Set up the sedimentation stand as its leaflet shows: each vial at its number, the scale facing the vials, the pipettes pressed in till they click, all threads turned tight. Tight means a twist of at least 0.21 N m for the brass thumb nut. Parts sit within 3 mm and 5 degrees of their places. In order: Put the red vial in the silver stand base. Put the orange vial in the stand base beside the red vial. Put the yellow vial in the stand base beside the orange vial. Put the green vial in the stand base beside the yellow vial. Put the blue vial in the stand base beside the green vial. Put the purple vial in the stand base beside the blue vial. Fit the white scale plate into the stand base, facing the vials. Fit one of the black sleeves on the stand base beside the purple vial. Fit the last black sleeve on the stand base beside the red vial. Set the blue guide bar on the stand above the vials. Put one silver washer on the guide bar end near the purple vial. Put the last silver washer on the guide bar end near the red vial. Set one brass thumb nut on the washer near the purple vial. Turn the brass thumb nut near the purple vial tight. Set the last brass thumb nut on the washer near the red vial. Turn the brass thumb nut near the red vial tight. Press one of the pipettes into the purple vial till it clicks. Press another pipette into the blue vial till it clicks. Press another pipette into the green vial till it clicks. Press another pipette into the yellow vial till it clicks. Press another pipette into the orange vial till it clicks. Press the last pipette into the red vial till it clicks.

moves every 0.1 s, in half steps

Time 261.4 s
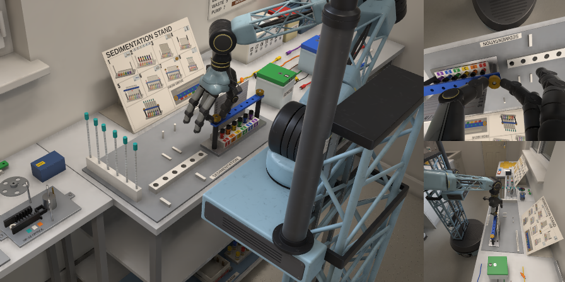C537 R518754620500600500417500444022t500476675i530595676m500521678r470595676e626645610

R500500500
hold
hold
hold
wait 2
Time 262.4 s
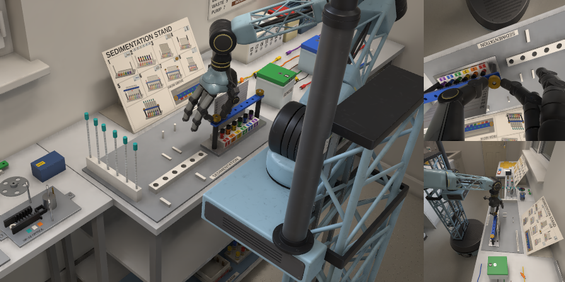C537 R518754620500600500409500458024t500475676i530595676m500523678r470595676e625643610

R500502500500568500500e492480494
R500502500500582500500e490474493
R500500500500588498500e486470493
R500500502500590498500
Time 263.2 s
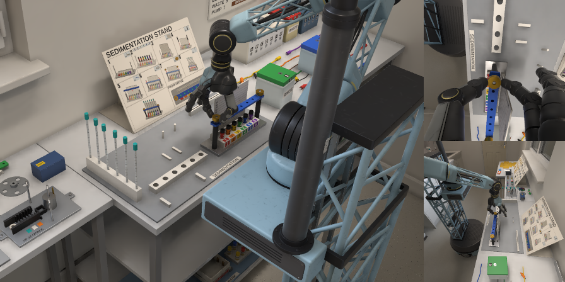C537 R518754621500600500428500570025t500475676i530595676m500523678r470595676e619631606

R500500500500546500500t500504499
Rm500495499e498498500
Rt500505499m500494498
hold
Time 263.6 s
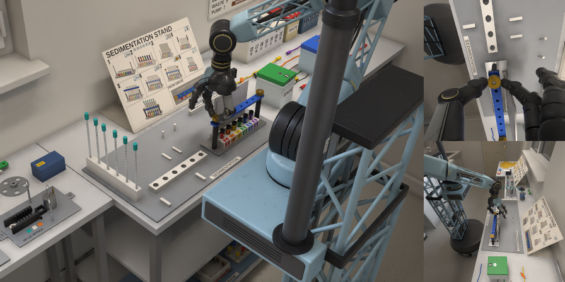C537 R518754621500600500438500578024t500475676i530595676m500522678r470595676e618629605

Rt500504499m500496498
R500500500500498500500t500500499m500499498
R500500500500496500500t500499498m500500498
R498500500500484500500m500500499
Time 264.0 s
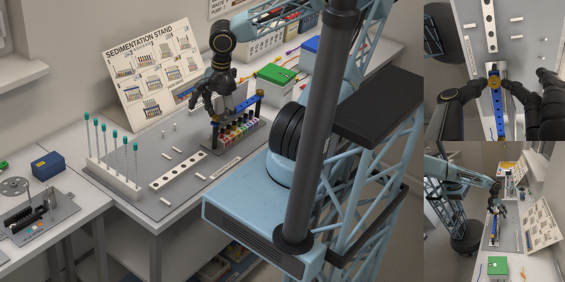C537 R518754621500600500436500577026t500474675i530595676m500523677r470595676e618629606

R498500500500466500500t500499499m500500499e508514506
R500500500500446500500t500499500m500501500
R500500500500430500500t500499500m500502501e517530509
R500498500500420500500t500499501m500502501
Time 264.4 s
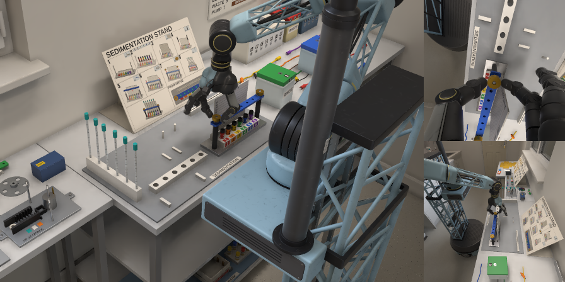C537 R518754620500600500411500545029t500472675i530595676m500525677r470595676e620633607

R500500498500414502500t500499501e519534509
R500500498500420502500t500499501e517532509
R498500498500452500500
Ri500512494m500501500r500512493
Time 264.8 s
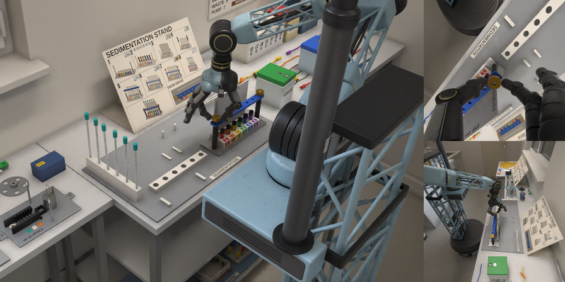C537 R518754620500600500400500503030t500471676i530595676m500525677r470595676e623639609

R500500500i500517491r500517491
R502500500500500500500i500517490r500520487
Ri500516489m500501500r500516489
Ri500514490r500511491
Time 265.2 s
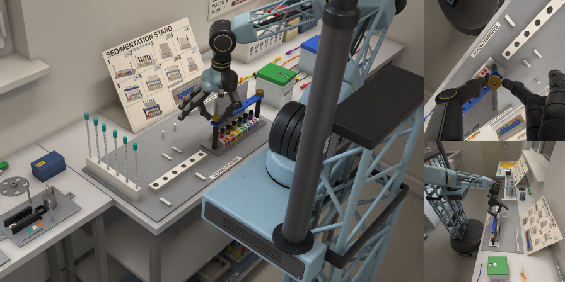C537 R518754620500600500400500502032t500471676i530617664m500526678r470619662e623638609

R498500500i500510492r500508493
R493498510
R485496525i500503497r500505496
R481494525e487508513
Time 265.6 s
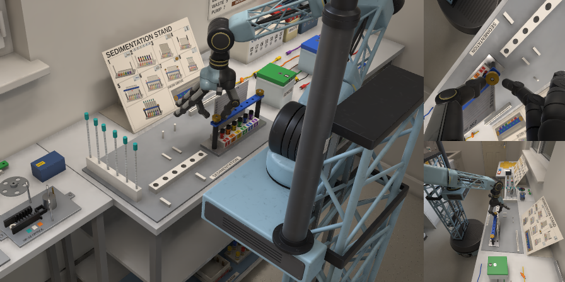C537 R516753623500600500400500502033t500470676i530621660m500527678r470620661e622639609

R479494513
R488496497t500501500r500504496
R501498482i500504496
R508498471t500504499
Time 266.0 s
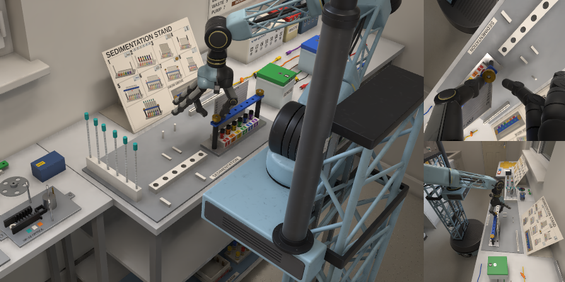C537 R515753623501600500400501502036t500467677i530622660m500527678r470622660e620639610

R504500466t500505499i500504496r500504496
R494500468t500506499r500503497e498498500
R484500473e490500505
R497500476t500507498e500498498
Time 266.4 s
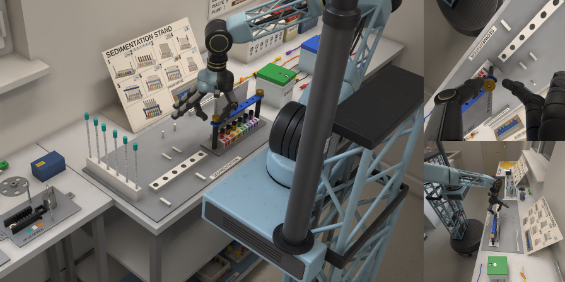C537 R514753617501600500400501502036t500467677i530622660m500527678r470621661e620637610

R517500477t500508498e519498487
R537500490r500503497
R544500505t500501500
R527500518t500498501
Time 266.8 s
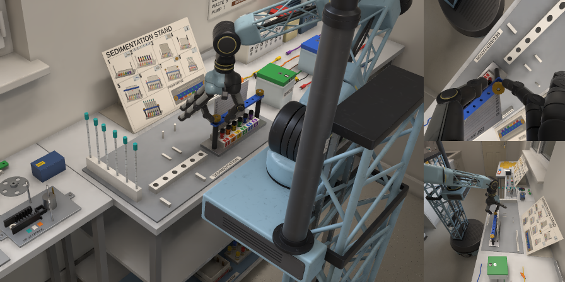C537 R521753616500600500400500502031t500474675i530622660m500528678r470619662e625637606

R503500522t500497501r500503497
R494502528
R498502530m500496500r500503497
R508500528m500495500r500503497e506510502
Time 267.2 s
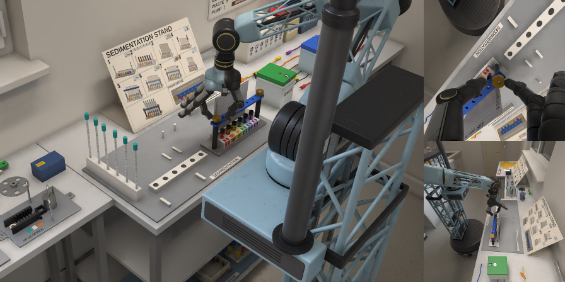C537 R520753621500600499400500502037t500472676i530622660m500532679r470618663e625638606

R514500525m500493499r500503497
R501500524m500491499
R479500523m500489498
R461500510m500490498
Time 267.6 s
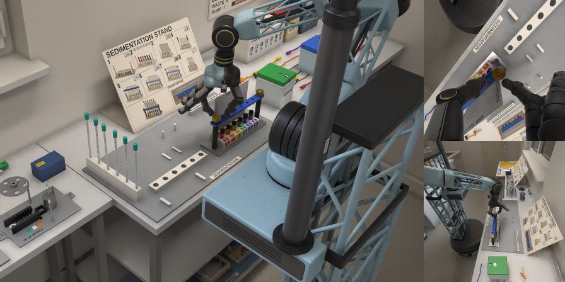C537 R519753626500600499400500503030t500471676i530622660m500525678r470616665e625639607

R456502495m500498499r500506495e463504526
R473500484m500503500e479500513
R497500478e500498500
R506500470r500505496e510498493
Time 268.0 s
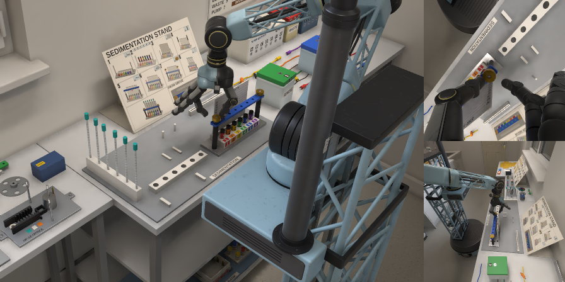C537 R515753623501600500400501502034t500468677i530622660m500526678r470618663e620639610

R504500466r500505496e508494494
R494502468t500504499m500501500r500505496e496494498
R484500473r500504496e488494503
R494500474t500505498e500496498
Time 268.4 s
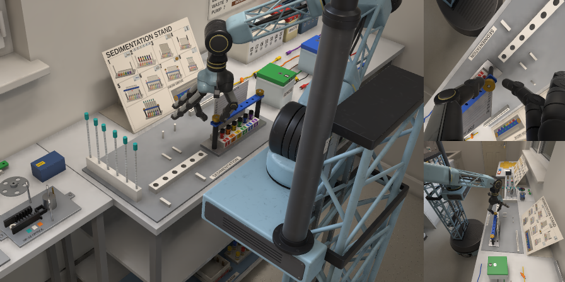C537 R514753617501600500400501502036t500467677i530622660m500527678r470622659e620638610

R517500479t500506498r500503497e519494485
R538500492t500506498e537496476
R547500507t500501500r500505496e543500473
R529500518t500499501e529504484
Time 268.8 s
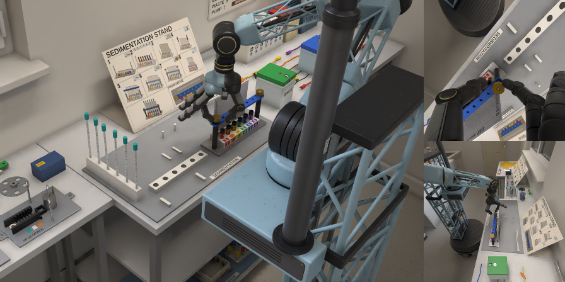C537 R521753616500600500400500502033t500472675i530622660m500528678r470624658e625637606

R505500522r500502498e506506500
R494502526e492506508
R496502530m500495499e494506508
R506502530m500494499
